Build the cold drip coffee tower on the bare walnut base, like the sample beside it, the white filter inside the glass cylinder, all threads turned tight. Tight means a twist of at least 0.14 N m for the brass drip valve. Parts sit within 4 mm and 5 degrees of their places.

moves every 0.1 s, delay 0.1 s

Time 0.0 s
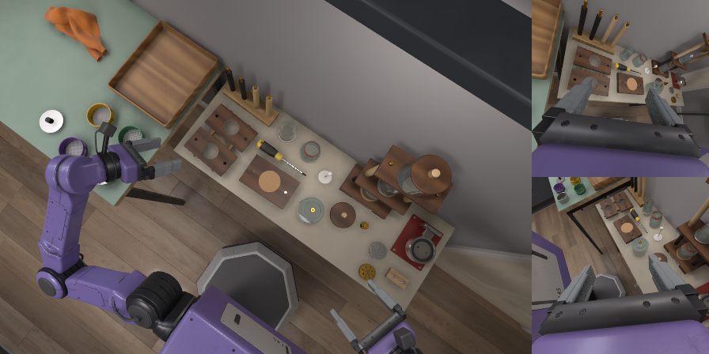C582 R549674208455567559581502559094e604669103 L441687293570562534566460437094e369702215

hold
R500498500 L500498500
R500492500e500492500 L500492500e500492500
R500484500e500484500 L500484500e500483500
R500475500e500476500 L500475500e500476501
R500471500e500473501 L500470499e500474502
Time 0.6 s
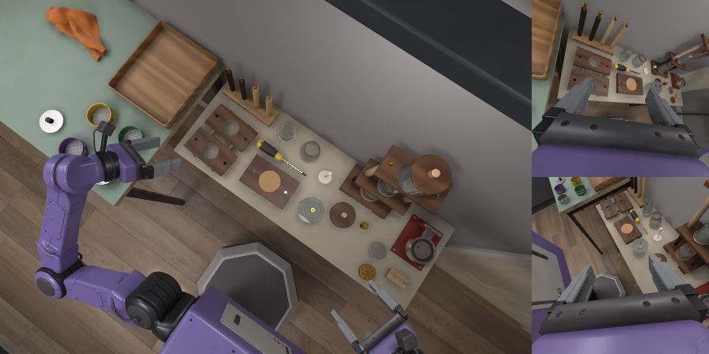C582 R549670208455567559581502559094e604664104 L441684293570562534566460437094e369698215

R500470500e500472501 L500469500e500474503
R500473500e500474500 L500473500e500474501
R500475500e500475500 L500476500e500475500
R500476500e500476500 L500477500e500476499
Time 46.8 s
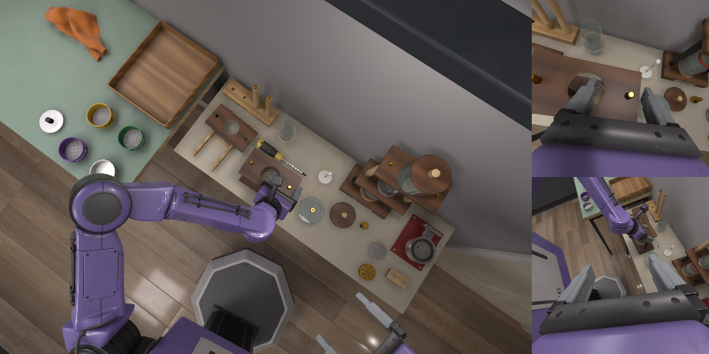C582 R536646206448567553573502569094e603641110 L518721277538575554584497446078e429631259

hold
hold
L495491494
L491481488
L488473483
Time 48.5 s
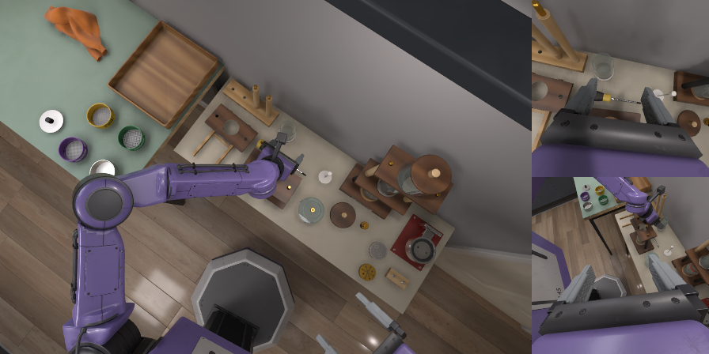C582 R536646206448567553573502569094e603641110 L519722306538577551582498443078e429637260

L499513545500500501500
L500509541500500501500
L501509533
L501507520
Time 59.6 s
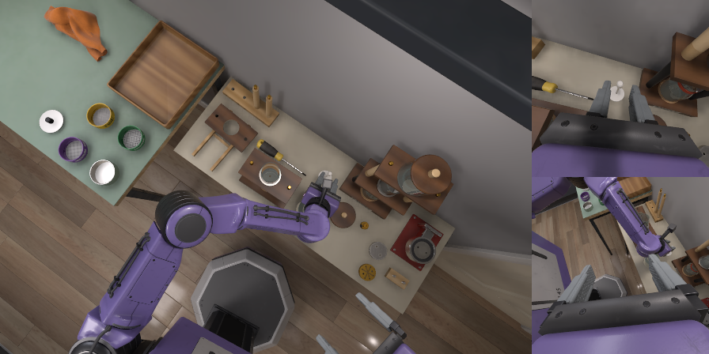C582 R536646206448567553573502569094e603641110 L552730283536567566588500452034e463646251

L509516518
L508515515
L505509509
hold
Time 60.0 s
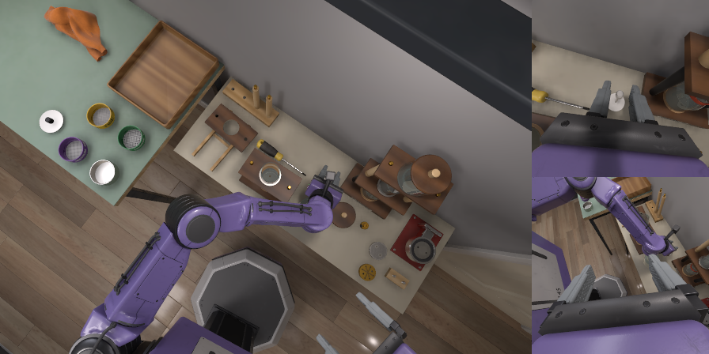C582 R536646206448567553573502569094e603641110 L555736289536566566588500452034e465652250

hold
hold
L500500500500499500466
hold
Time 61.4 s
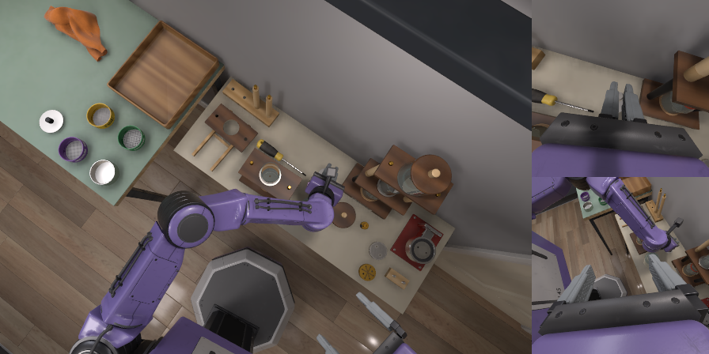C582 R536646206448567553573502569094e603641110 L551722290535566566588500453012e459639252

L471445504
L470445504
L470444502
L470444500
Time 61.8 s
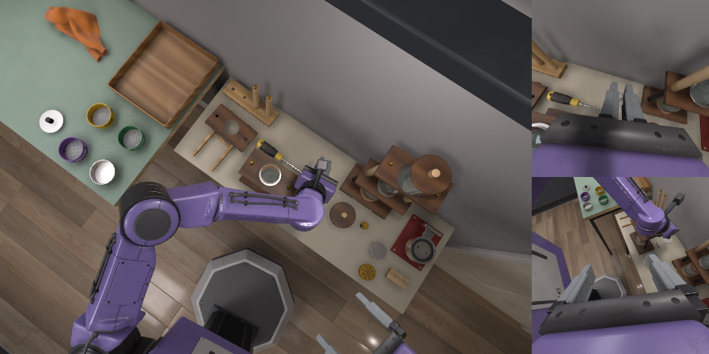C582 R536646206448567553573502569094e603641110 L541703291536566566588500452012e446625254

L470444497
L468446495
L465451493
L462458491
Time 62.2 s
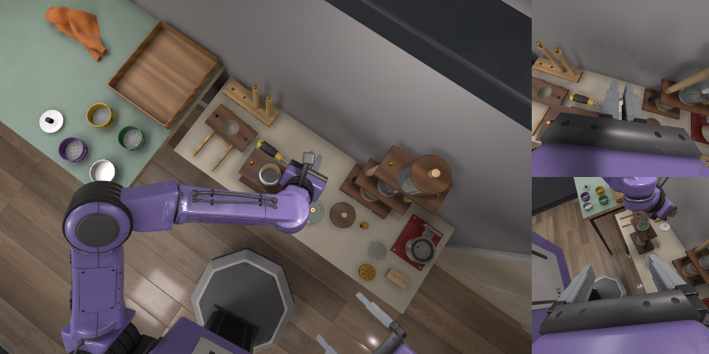C582 R536646206448567553572502569094e603641110 L530684290536566566588500452012e431614251

L456469491
L453481491
L454493492
L461503493
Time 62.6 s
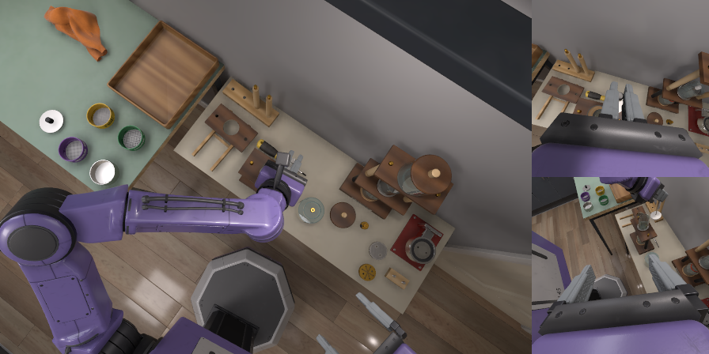C582 R536646206448567553572502569094e603641110 L515673287536566566588500452012e414610248

L474513496
L487519499
L497516500
L500509500
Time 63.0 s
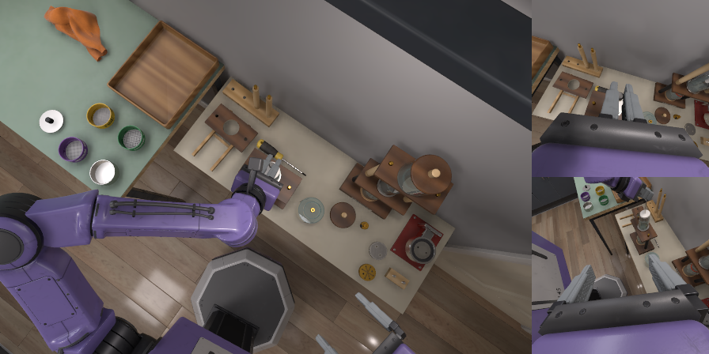C582 R535646206448567553573502569094e603641110 L506678285536566566588500452012e408613248

hold
hold
hold
L500503500
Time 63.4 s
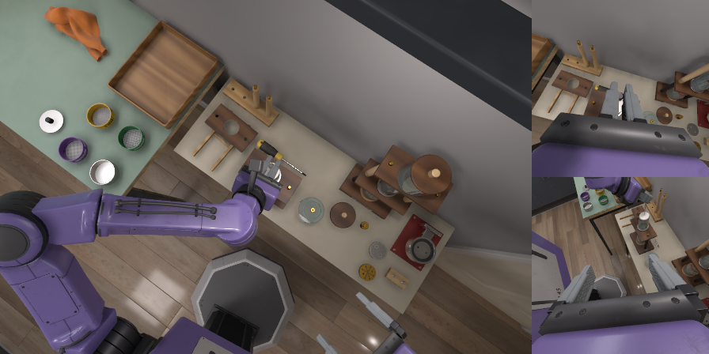C582 R536646206448567553573502569094e603641110 L506679285535566566588500453012e408613248

L501507501
L501511500
L501514500
L500519500
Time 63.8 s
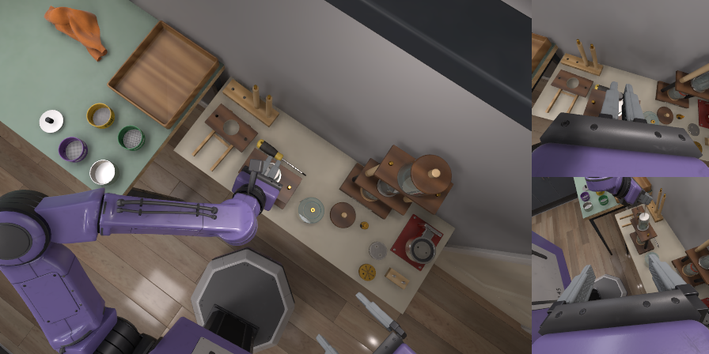C582 R536646206448567553573502569094e603641110 L507681285535566566588500453012e410614249

L500525500
L499530500
L500531500
L500530500
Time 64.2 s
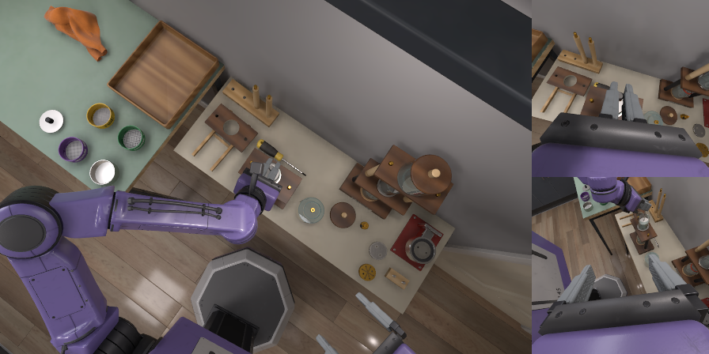C582 R536646206448567553573502569094e603641110 L507690286535566566588500453012e412617252

L500527499
L499518499
hold
hold
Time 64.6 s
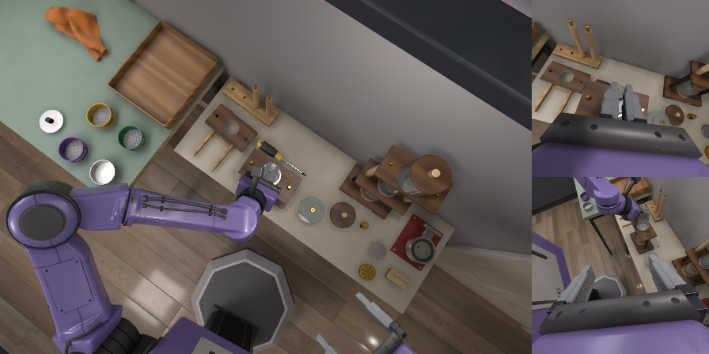C582 R536646206448567553573502569094e603641110 L507699285535566566588500452012e415621254

hold
L500500500
L500502500
L500504500e504499500
L500505500
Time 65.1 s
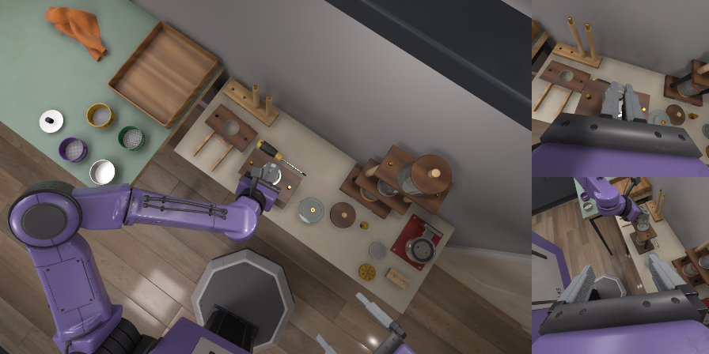C582 R536646206448567553573502569094e603641110 L507700285535566566588500453012e415621254

L500505500
L500504500
hold
hold
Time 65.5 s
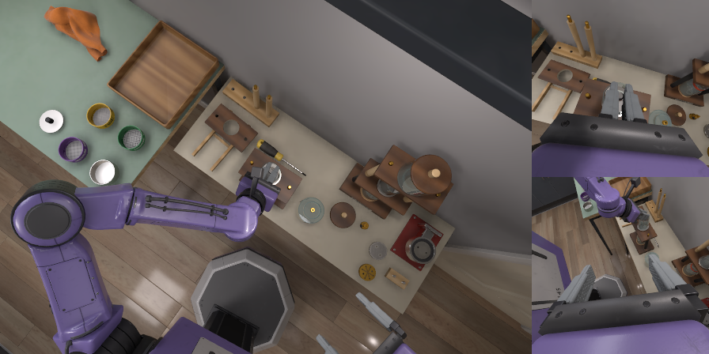C582 R536646206448567553573502569094e603641110 L507701285536566566588500453012e416621254

hold
L500500501500500500500
hold
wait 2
L500500500500500500512
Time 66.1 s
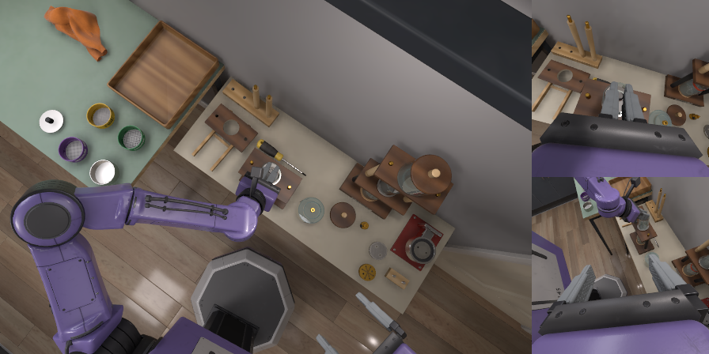C582 R536646206448567553573502569094e603641110 L507701286536566566588500453012e415621254

hold
hold
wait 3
L498490497
L497480495
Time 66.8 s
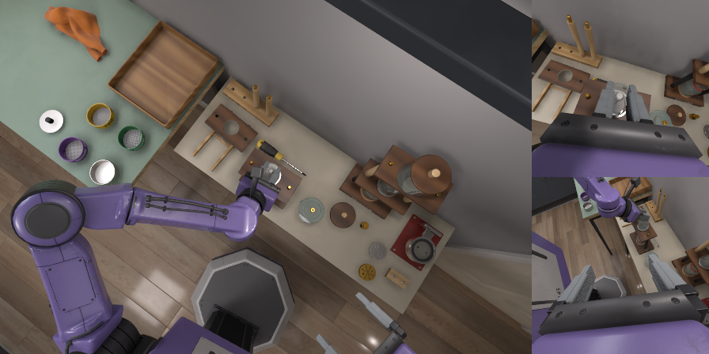C582 R536646206448567553573502569094e603641110 L507701285536566566588500453024e415620254

L496477501
L497483511
L497496530
L498509545
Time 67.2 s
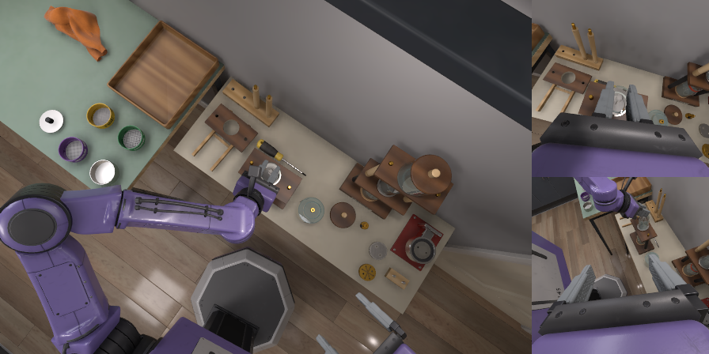C582 R536646206448567553573502569094e603641110 L506694287536566566588500453024e412618252

L496520556500499500500
L495525560
L493526561
L492526561
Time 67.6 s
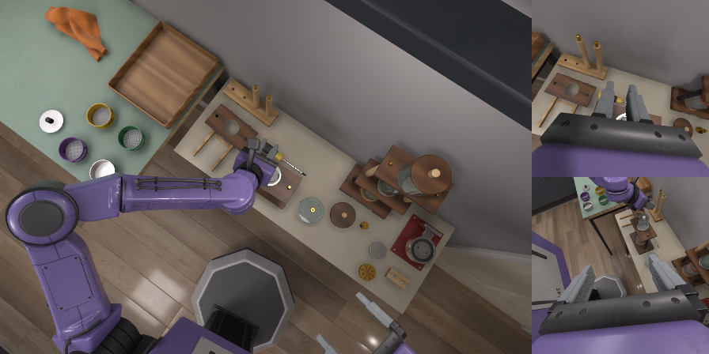C582 R536646206448567553573502569094e603641110 L505700306535566566588500453024e413626256

L492525560
L492524558501499500500
L494520549
L495516537
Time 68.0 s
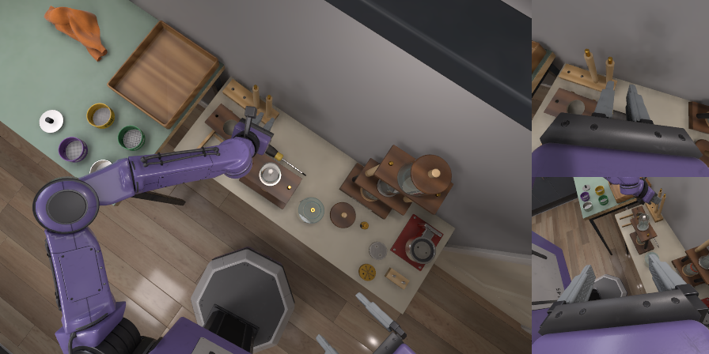C582 R536646206448567553573502569094e603641110 L502709327535566567589500454024e417634259

L497509522
hold
hold
hold
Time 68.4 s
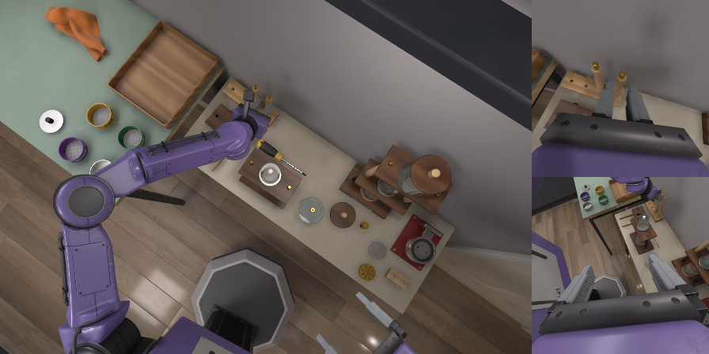C582 R536646206448567553573502569094e603641110 L501712335534566567589500454024e419636260

hold
L504505506500500500512
L508511512
L511516517
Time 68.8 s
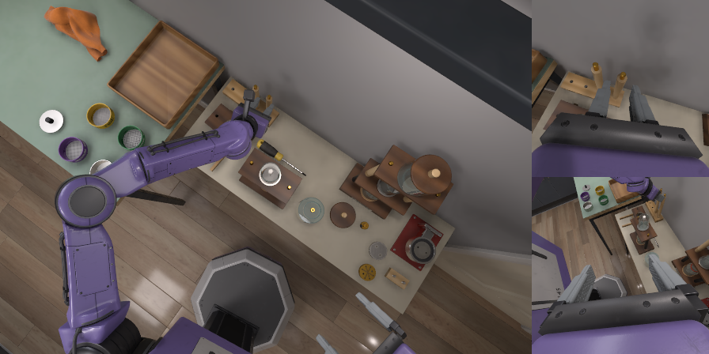C582 R535646206448567553573502569094e603641110 L502713336534566567589500454036e421638260

L511517518500500499500
L509516517
L507514515
L504509509
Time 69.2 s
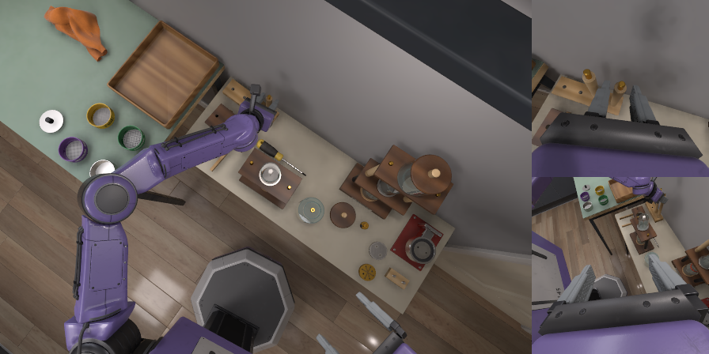C582 R536646206448567553573502569094e603641110 L506719343535566567589500454036e428643261

hold
hold
L500499500
hold
L500500501500500500464
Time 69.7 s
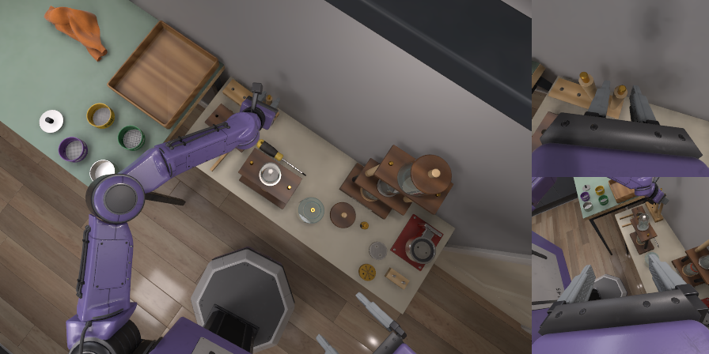C582 R536646206448567553573502569094e603641110 L506720344535565567589500454036e429644261

hold
L500500500
hold
hold
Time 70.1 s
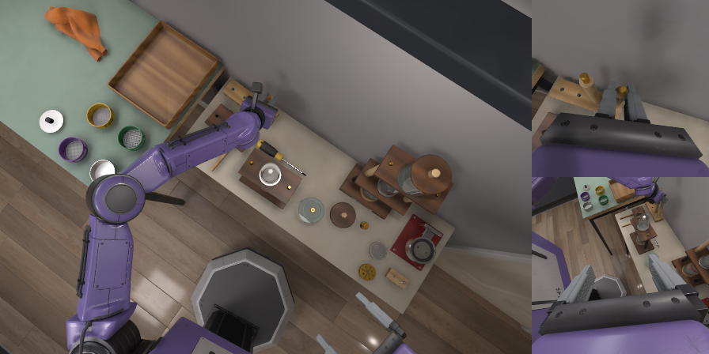C582 R536646206448567553573502569094e603641110 L506720344535565567589500454019e429644261

hold
L500490499
L499479497
L497473487500501500500
L493474473
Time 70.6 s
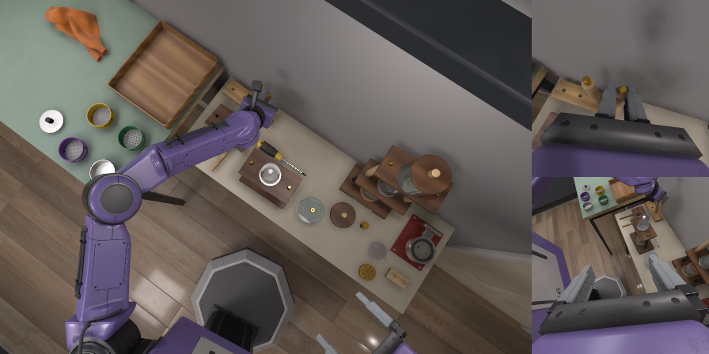C582 R536646206448567553573502569094e603641110 L506715342535565567589500454019e427641261

L489481457500502500500
L486487446500502500500
L486495442500502500500
L487499445499502500500
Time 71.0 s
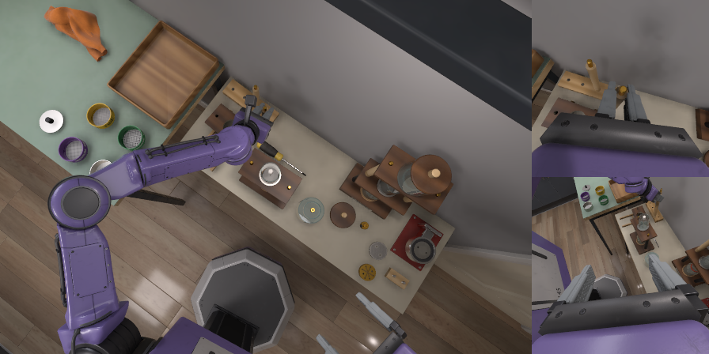C582 R536646206448567553572502569094e603641110 L502709326537565566588500452019e414634259

L491497455499502500500
L495489467
L501473480500502500500e490480491
L504458489e494474489
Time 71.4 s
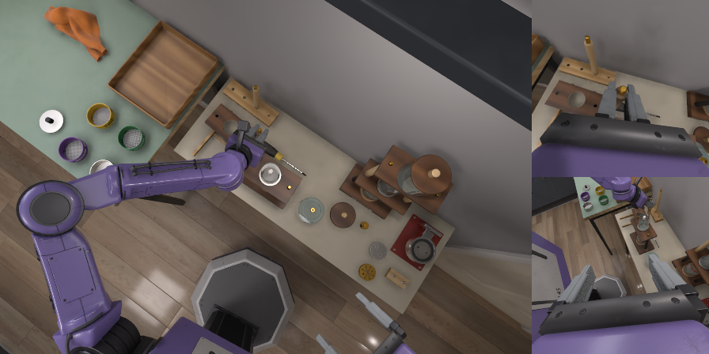C582 R536646206448567553573502569094e603641110 L499706312538565565586500450019e407630256

L505445494e495471487
L505439496500501501500
L502442493
L497450488500502500500
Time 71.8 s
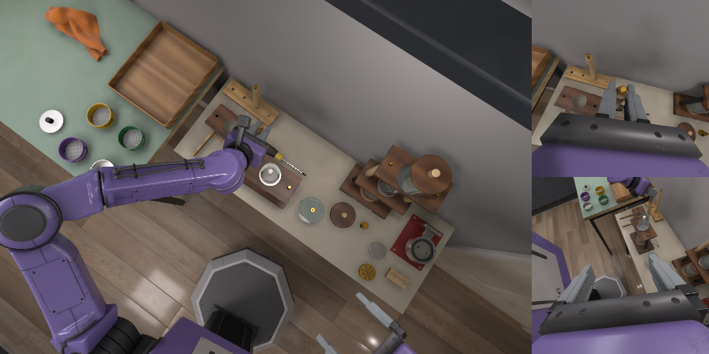C582 R536646206448567553573502569094e603641110 L501686310539566565586500448019e405620251

L491463478
L485474470
L482487464500501500500
L481499464
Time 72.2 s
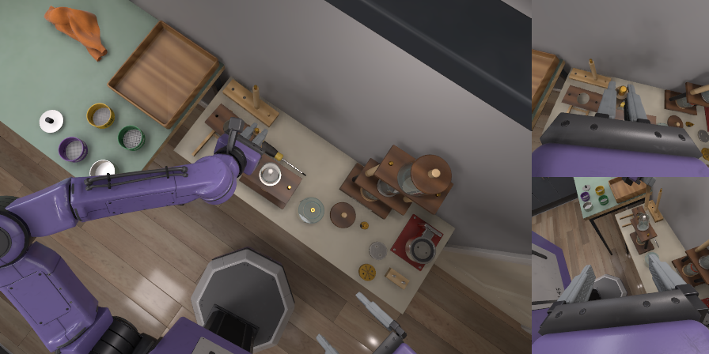C582 R536646206448567553572502569094e603641110 L497675301540565564585500447019e396616245

L486511474
L492519486
L498517496
L500510499
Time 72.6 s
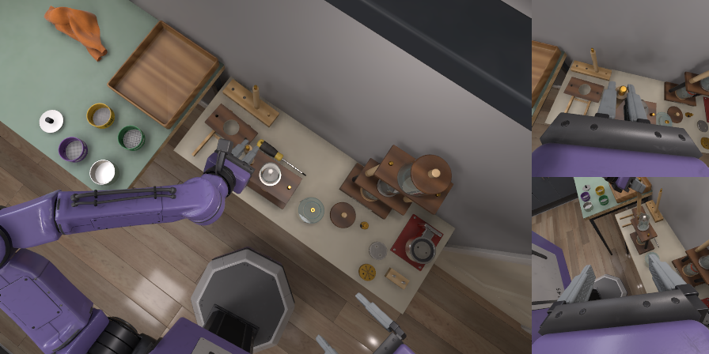C582 R536646206448567553573502569094e603641110 L493680294540565564585500447019e392618244

L500502500500501500500
L500500499
hold
hold
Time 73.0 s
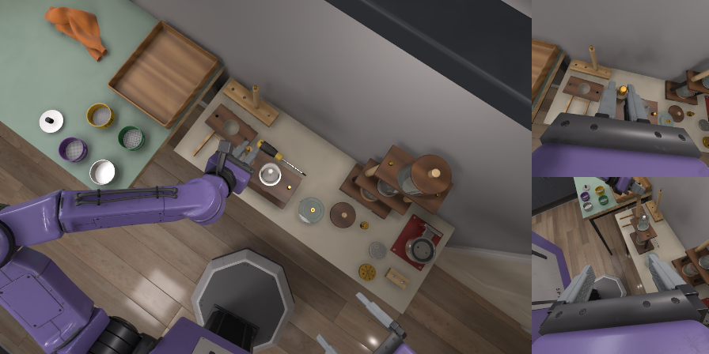C582 R536646206448567553573502569094e603641110 L493680294541565564584500446019e392618244

L500501499
L499503498500500499500
L499505498
L499506499
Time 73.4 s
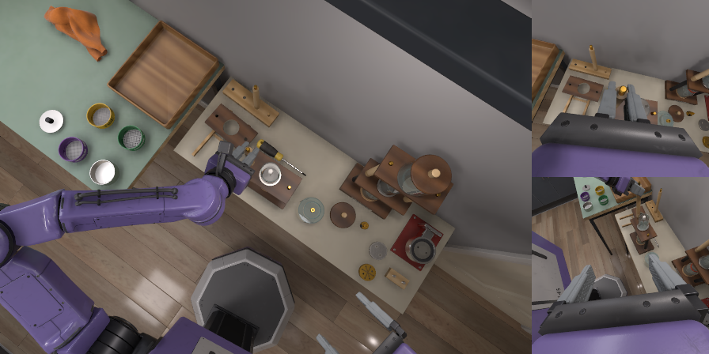C582 R536646206448567553573502569094e603641110 L493681294541565564584499446019e392619244

L500506499
L500506500
L500507500
L500506500
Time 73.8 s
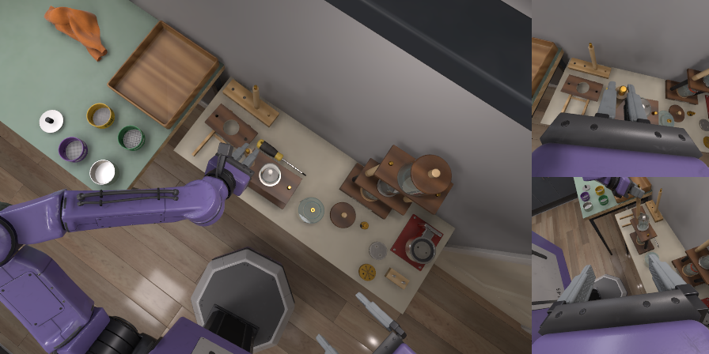C582 R536646206448567553573502569094e603641110 L493683294541565564584499446019e392620245

L500506499
L500506499
L500507500
L500506500
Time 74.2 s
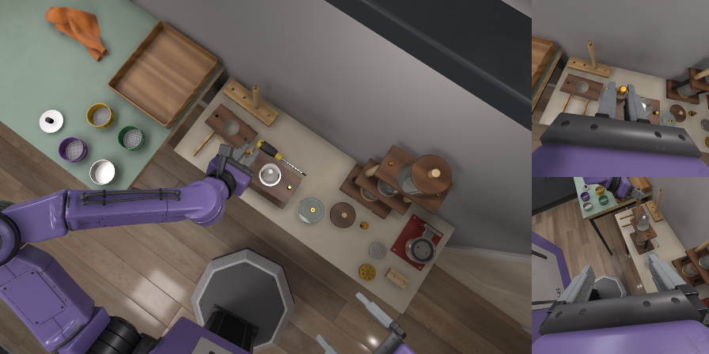C582 R536646206448567553573502569094e603641110 L493686294541565564584499446019e393620246

L500504500
hold
L500500500
hold
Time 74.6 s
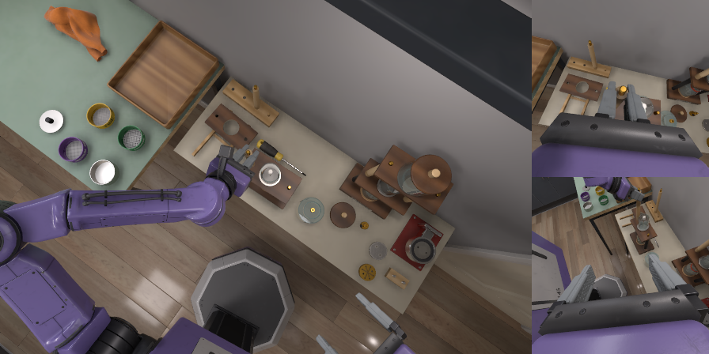C582 R536646206448567553573502569094e603641110 L493686293541565564584500446019e393621246

hold
hold
hold
hold
L499500500500500500518
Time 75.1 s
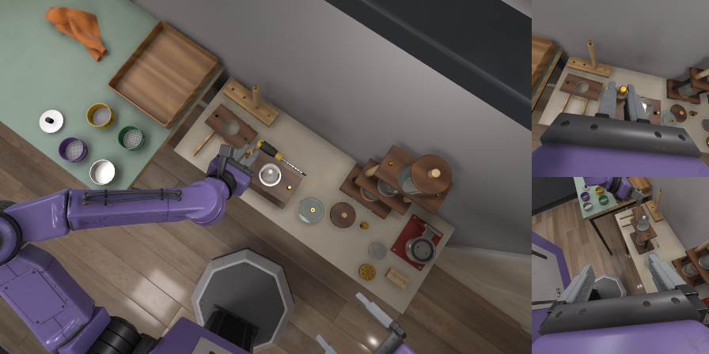C582 R536646206448567553573502569094e603641110 L493686294541565564584499446019e393620246

hold
hold
hold
hold
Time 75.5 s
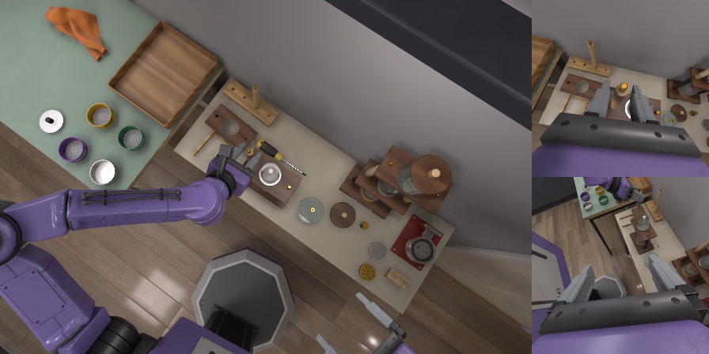C582 R536646206448567553573502569094e603641110 L493686294541565564584499446037e392621246

hold
hold
L495492493
L491483485
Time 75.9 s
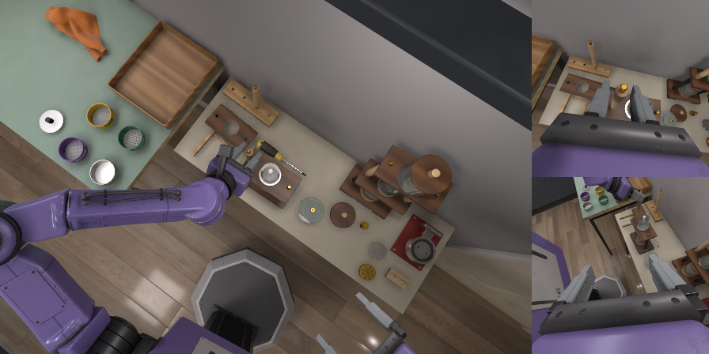C582 R536646206448567553573502569094e603641110 L492686293541565564584499446037e392620246

L487475478
L485474478
L481478491
L479484507499499500500
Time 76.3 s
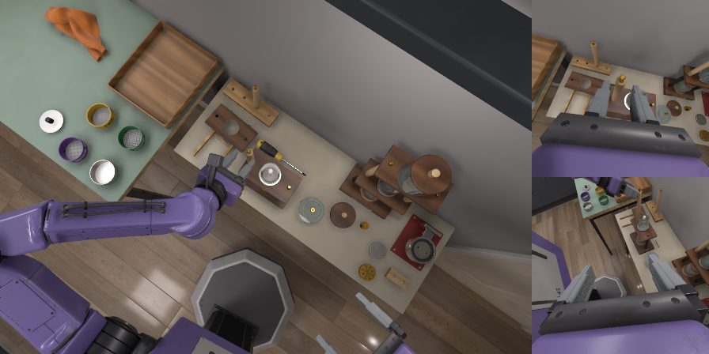C582 R536646206448567553573502569094e603641110 L487677286542565564584499446037e384620240

L478492524499498500500
L481500534
L489510541500498500500
L498519545
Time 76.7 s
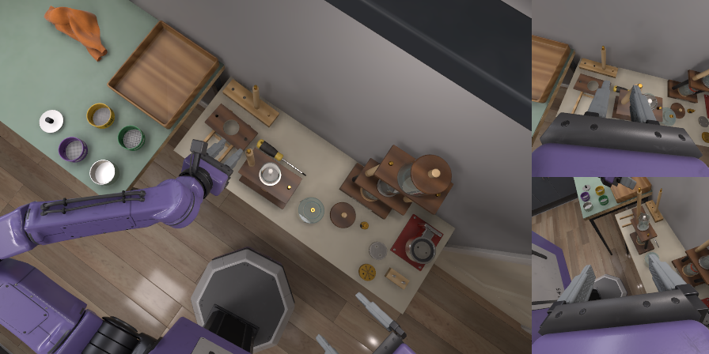C582 R535646206448567553573502569094e603641110 L480676297541565564585499448037e379625238

L508528547500498501500
L513535548
L514538549
L512539550501499500500
